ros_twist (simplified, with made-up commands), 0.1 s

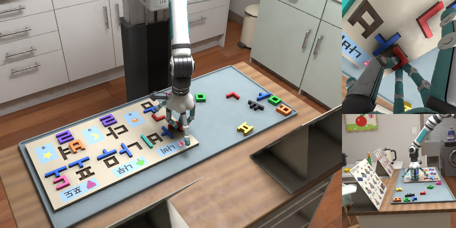R 641 -212 844, 0 -1 -100, -9 100 -1, 10, tips 0 -12 147, 105 -34 135, 8 11 147, -8 11 146, -109 -35 133. Base. Camera 1476 -678 1698, -68 35 -65, 45 89 1

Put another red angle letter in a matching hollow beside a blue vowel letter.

twist: {linear: {x: 0.002, y: 0.006, z: -0.016}, angular: {x: 0.00, y: 0.00, z: 0.00}}
gripper: {position: 0.006}
thumb: {thumb_x: 0.000, thumb_y: 0.000, thumb_z: 0.000}
index: {index_x: 0.000, index_y: 0.000, index_z: 0.000}
middle: {middle_x: 0.000, middle_y: 0.000, middle_z: 0.000}
ring: {ring_x: 0.000, ring_y: 0.000, ring_z: 0.000}
little: {little_x: 0.000, little_y: 0.000, little_z: 0.000}
cmd_vel: {linear: {x: 0.000, y: 0.000}, angular: {z: 0.00}}
